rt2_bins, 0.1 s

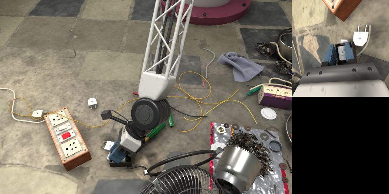R 537 -1011 44, -13 -66 -74, -71 59 -39, 26. Camera 880 -1168 746, -50 41 -76, 64 77 -1

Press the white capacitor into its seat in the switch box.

0 128 128 130 132 133 128 184
